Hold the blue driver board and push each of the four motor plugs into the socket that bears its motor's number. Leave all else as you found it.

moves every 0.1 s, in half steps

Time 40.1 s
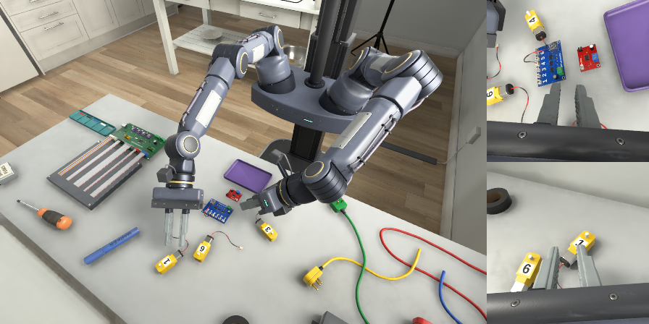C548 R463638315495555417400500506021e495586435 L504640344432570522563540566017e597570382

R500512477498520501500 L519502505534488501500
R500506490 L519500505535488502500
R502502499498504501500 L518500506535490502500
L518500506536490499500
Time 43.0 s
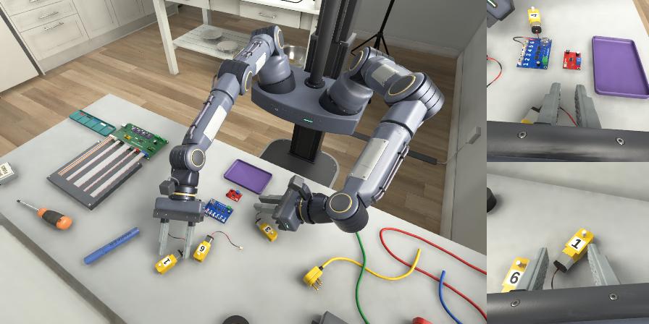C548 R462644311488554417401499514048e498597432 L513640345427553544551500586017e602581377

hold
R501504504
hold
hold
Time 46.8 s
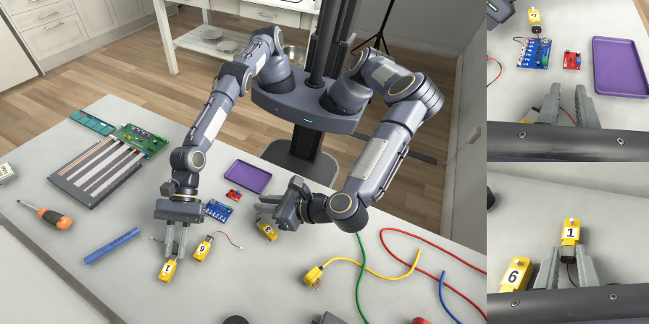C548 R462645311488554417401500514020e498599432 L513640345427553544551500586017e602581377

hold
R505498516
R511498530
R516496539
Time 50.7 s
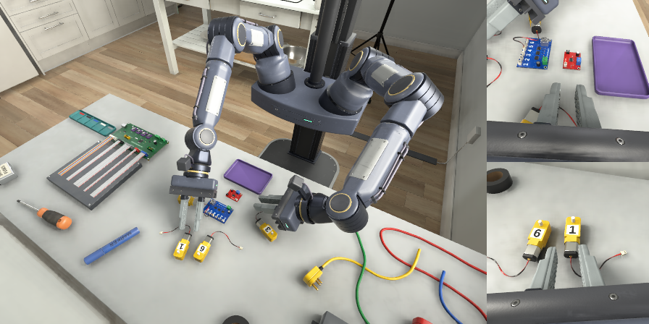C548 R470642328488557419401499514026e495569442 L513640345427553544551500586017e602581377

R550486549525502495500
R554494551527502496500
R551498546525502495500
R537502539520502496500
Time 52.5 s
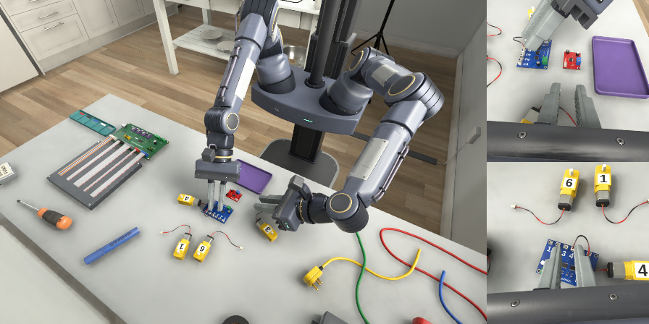C548 R484643342490576436401500515015e516557442 L513640345427553544551500586017e602581377

R497512503
R494510505
R491504508
R485500510
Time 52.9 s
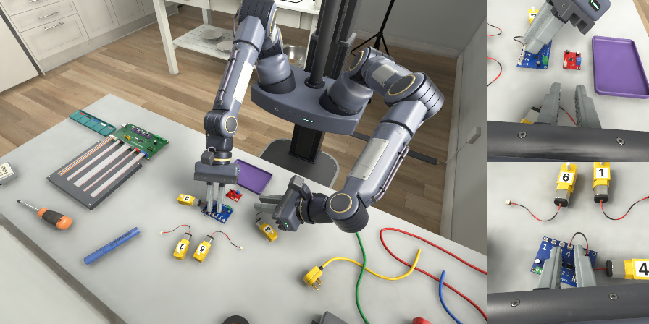C548 R483646343490576436401500515015e514558442 L513640345427553544551500586017e602581377

R483498511
R483498511
R484498508
R485498504
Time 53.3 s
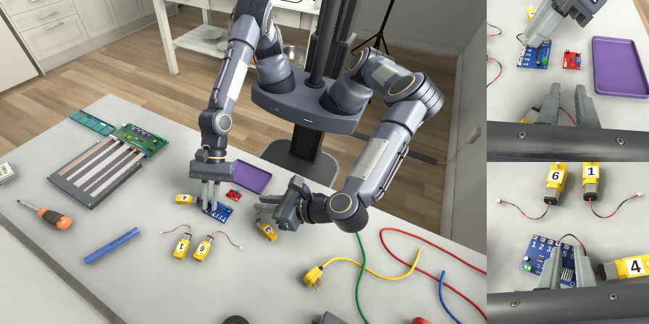C548 R480646344490576436401500515015e511558443 L513640345427553544551500586017e602581377

R487498500
R489498496
R492496496
R497488497
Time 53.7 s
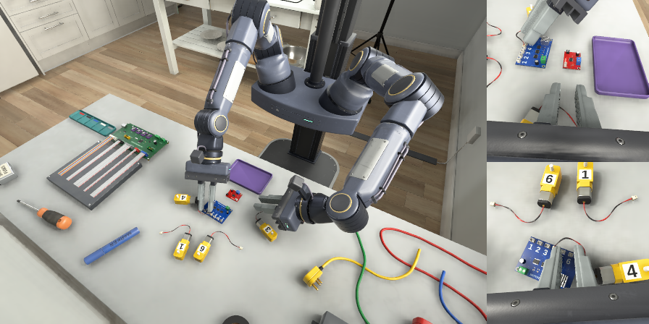C548 R477645343490576436401500515015e510559442 L513641345427553544551500586017e602581377

R504482499
R510474500
R512472498
R507480499
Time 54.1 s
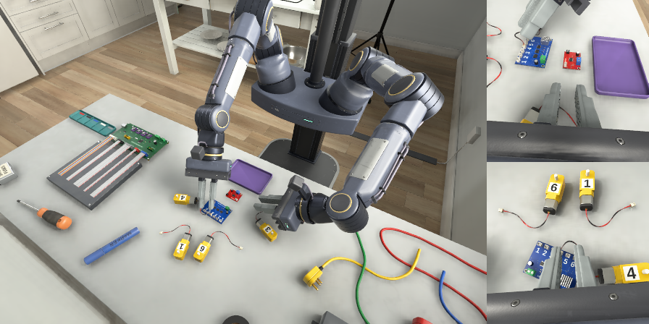C548 R478642343490576436401500515015e512557443 L513640345427553544551500586017e602581377

R503492500
hold
hold
R510494497494486499500
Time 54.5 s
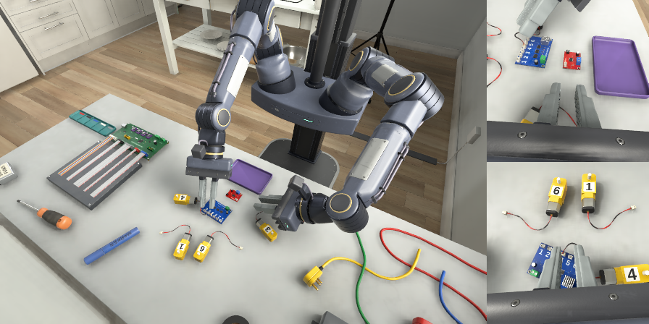C548 R479640342490576436401500515015e513557443 L513640345427553544551500586017e602581377

R522490490487474497500
R528492480485470497500
R533496471483468495500
R535500464483466495500
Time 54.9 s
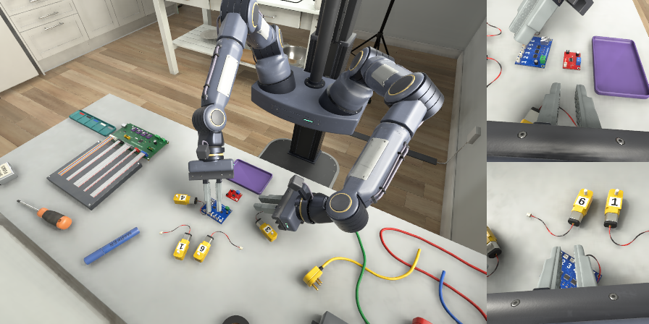C548 R485639338506570429400502494015e501559445 L513640346427553544551500586017e602581377

R535500461483466495500
R537500460483466495500
R535500461482466497500
R534502462483468498500
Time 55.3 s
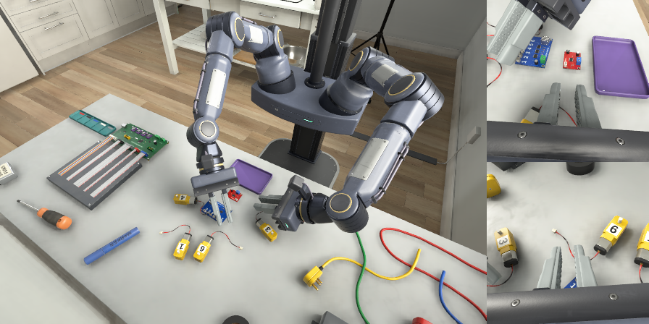C548 R493640329526561425405503469015e491570443 L513640345427553544551500586017e602581377

R534506462485466497500
R529512466486470496500
R521516472486474496500
R515516480490482498500
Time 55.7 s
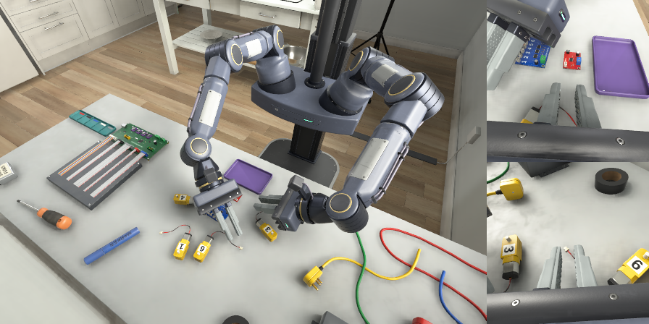C548 R499642321544553427414501449015e491587437 L513641345427553544551500586017e602581377

R511512488493488498500
R506504498
R501502502
hold
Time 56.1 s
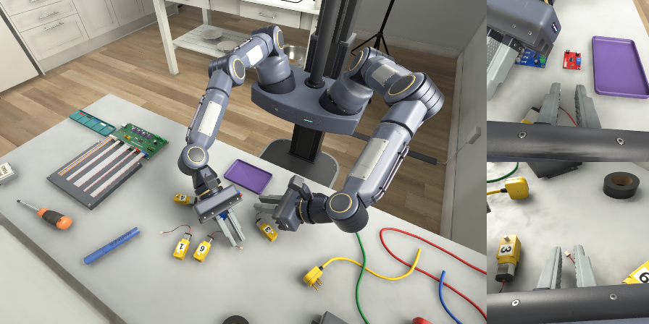C548 R500644319548550428417500444015e492595435 L513640346427553544551500586017e602581377

hold
R505500496
R509504492
R511508494500498500500
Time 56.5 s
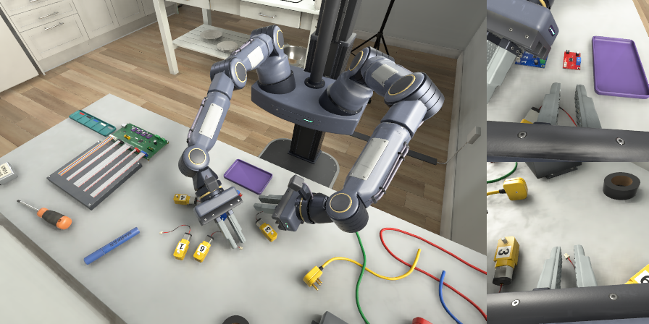C548 R501645318548550428417500444015e494598434 L513640345427553544551500586017e602581377

R506508498
R504508502
R503506503
hold
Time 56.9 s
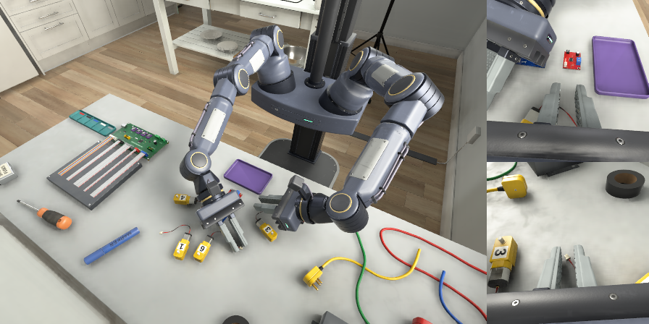C548 R502647317549550428417500444015e496602433 L513640345427553544551500586017e602581377

hold
R503500503
R504498502
hold
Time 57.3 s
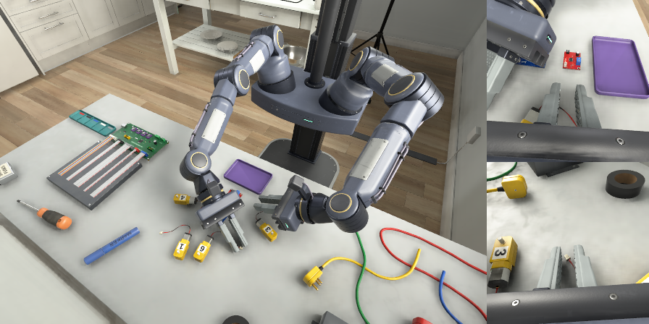C548 R502647317549550428417500444015e496602433 L513641345427553544551500586017e602581377

R503500503
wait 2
R501500504500500500494
hold
R501500504500500500494
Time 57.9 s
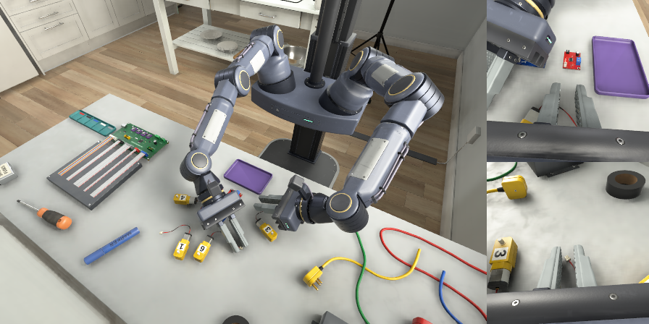C548 R502647317549550428417500444014e496603433 L513640346427553544551500586017e602581377

hold
R501500504500500500497
hold
R501500504500500500497
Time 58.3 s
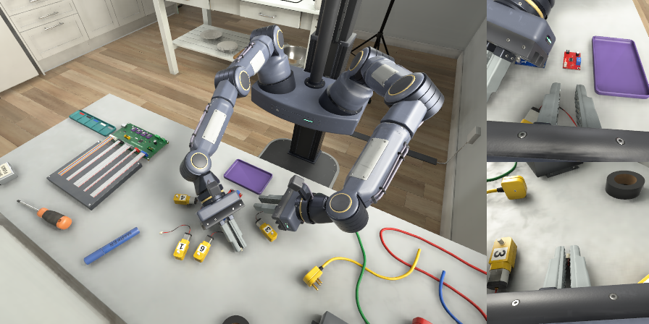C548 R502647316549550428417500444005e496603433 L513640346427553544551500586017e602581377

hold
hold
R502500506501500502497
hold
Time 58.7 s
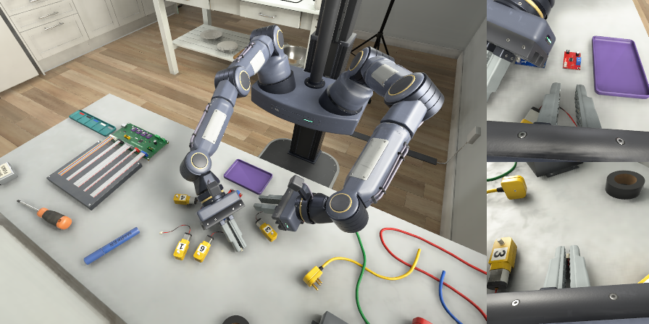C548 R502647316549550428417500444005e496603433 L513640345427553544551500586017e602581377

hold
hold
R499490506498498507500
R499480508497496515500
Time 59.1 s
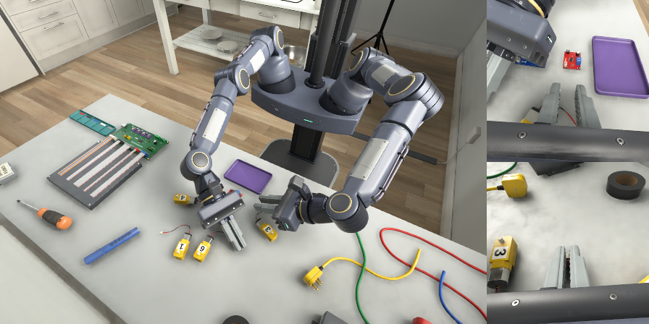C548 R502646317548551428418497443005e496601433 L513641345427553544551500586017e602581377

R494474512496492524500
R492476519494488531500
R489482522495486535500
R488484523495486535500
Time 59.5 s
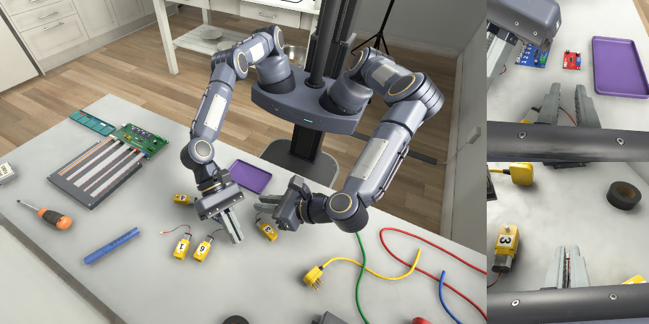C548 R500642319542557430425479438005e495590435 L513640346427553544551500586017e602581377

R488486523496484537500
R486488521497484534500
R486490521498484533500
R484490521498484533500
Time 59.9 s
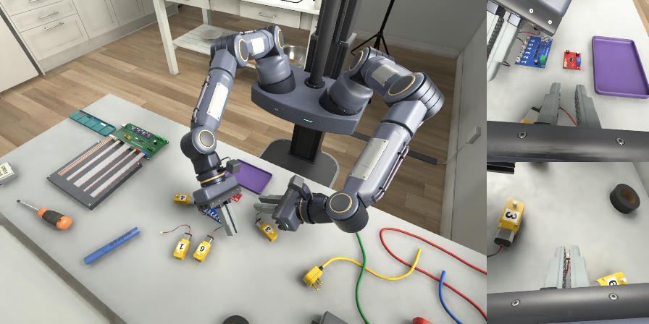C548 R497640324534566433443458430005e495581437 L513640345427553544551500586017e602581377

R484490521498482535500
R484492521499482534500
R484494521501482533500
R484494521501480533500
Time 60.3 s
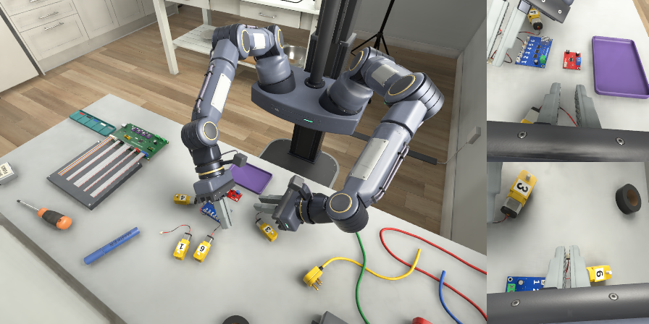C548 R493638328525573437465446423005e496575439 L513640345427553544551500586017e602581377

R484494521501480533500
R484496521501482533500
R482494520501480533500
R482494520502480532500
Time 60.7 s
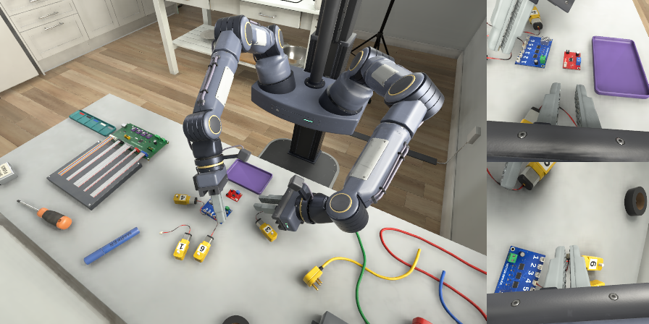C548 R489638332516579440491441420005e498570440 L513640346427553544551500586017e602581377

R482496520505480532500
R482498520505478532500
R485498520504478530500
R484498521505478532500
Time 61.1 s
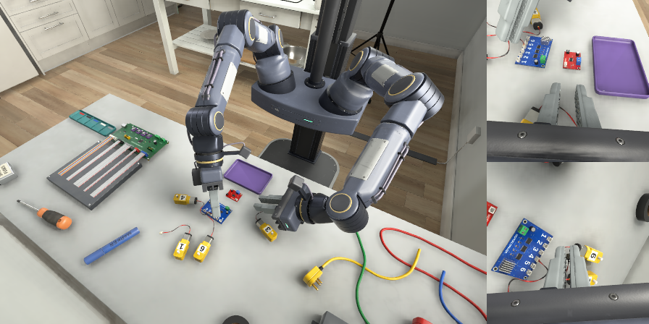C548 R486638335507583444514444419005e500566441 L513640345427553544551500586017e602581377

R484498521507478531500
R484500518508478529500
R484500518508478529500
R485500520508478529500 L497498503
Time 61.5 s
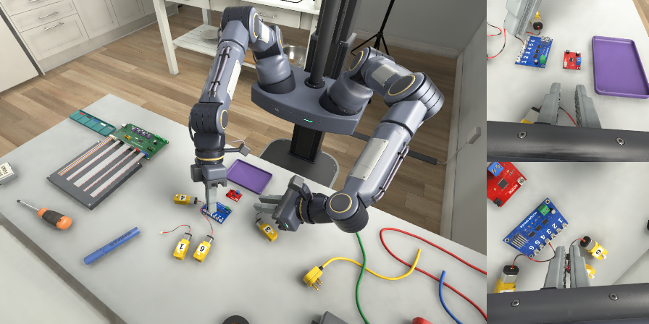C548 R482638339496586450542456421005e503564441 L513640345427553544551500586017e602581377

R484500521508478529500 L486494501
R485502520510476528500 L470492501
R485504520513476528500 L453490499498502501500
R487506519511478527500 L442490498
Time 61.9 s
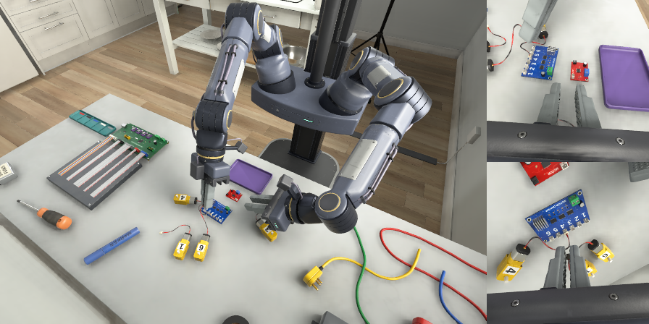C548 R479639343486588455563473427005e505562442 L505639345427552544552500585017e596583377

R491508518511478527500 L439490498499502498500
R491512518511478527500 L443494500499502498500
R496516514513478526500 L458504503500502500500
R500518510513480523500 L473514504
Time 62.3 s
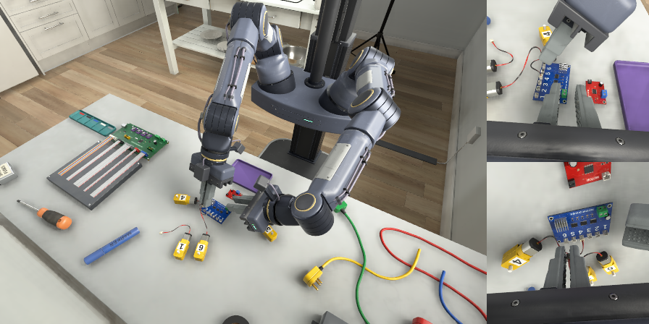C548 R477641345477588459577490436005e509561441 L495639344428553545554500584017e584591379

R502514506510486515500 L484514505
R501512504505492509500 L492512506
R500508503
hold
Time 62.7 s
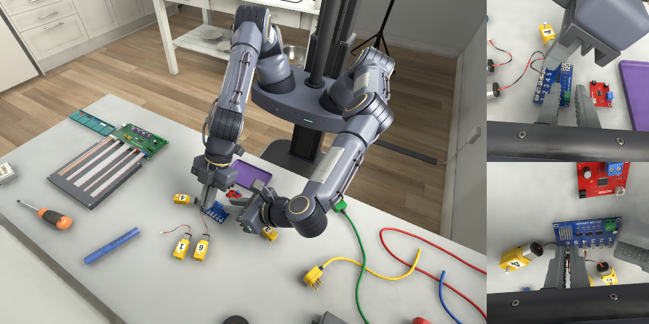C548 R477644346473588462581500442005e511563439 L493642345428553546554500584017e581595380

R500498500500500500500
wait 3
L501498504
L499502506
L495508507
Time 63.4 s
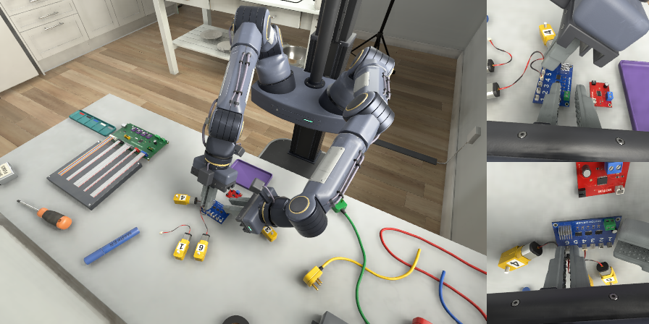C548 R477644345473588462581500442005e511563439 L493641345428553545554500584017e582594380

L492512509
R500498503 L490510510
L492508509
L494506508
